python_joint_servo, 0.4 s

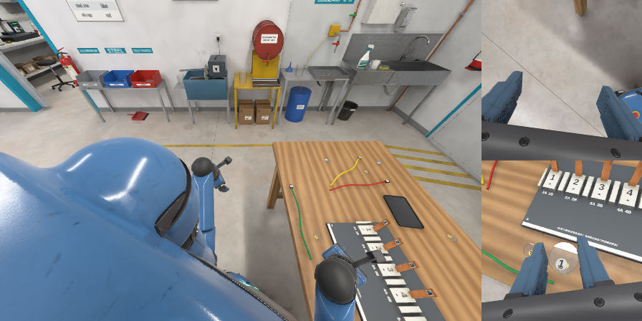R joints -40 -8 144 -39 -105 -141, 406 -120 190, 66 -24 -71, -34 -94 0, 38. L joints 43 -3 136 12 -109 121, 374 429 134, 42 12 -90, -32 -91 -27, 94. Torso joints 707. Base. Head 42 47. Camera 90 53 772, 51 45 -73, 66 -75 0
right.servo_j([-0.697, -0.145, 2.514, -0.685, -1.833, -2.464])
right.gripper.move(0.038)
left.servo_j([0.753, -0.058, 2.376, 0.216, -1.904, 2.108])
left.gripper.move(0.094)
torso.move(0.707)
base.move(0.000, 0.000, 0.000)
head.move(0.725, 0.819)

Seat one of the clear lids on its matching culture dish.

right.servo_j([-0.848, -0.296, 2.392, -0.683, -1.668, -2.240])
right.gripper.move(0.035)
left.servo_j([0.753, -0.057, 2.375, 0.216, -1.903, 2.108])
